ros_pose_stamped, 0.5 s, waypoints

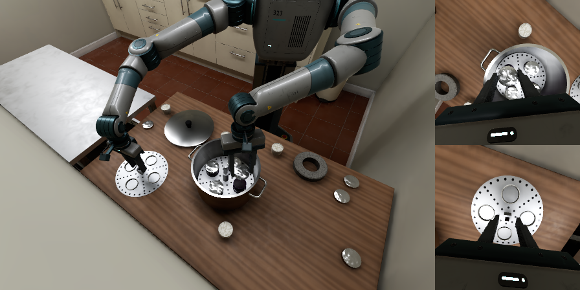R 672 -584 850, 0 0 -100, -30 -95 0, 48. L 698 -138 964, 16 6 -98, 33 -94 0, 56. Base. Camera 1054 -147 1586, -59 -12 -80, -16 99 -4
right_pose: {position: {x: 0.6719, y: -0.5840, z: 0.8501}, orientation: {x: 0.988, y: -0.152, z: 0.000, w: 0.000}}
right_gripper: {position: 0.0476}
left_pose: {position: {x: 0.6975, y: -0.1382, z: 0.9643}, orientation: {x: -0.982, y: -0.169, z: -0.086, w: 0.015}}
left_gripper: {position: 0.0564}
base: {forward: 0.0000, left: 0.0000, turn_left: 0.000}

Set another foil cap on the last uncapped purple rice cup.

right_pose: {position: {x: 0.6723, y: -0.5839, z: 0.8194}, orientation: {x: 0.988, y: -0.151, z: 0.000, w: 0.000}}
left_pose: {position: {x: 0.6973, y: -0.1392, z: 0.8858}, orientation: {x: -0.982, y: -0.169, z: -0.085, w: 0.014}}
left_gripper: {position: 0.0547}
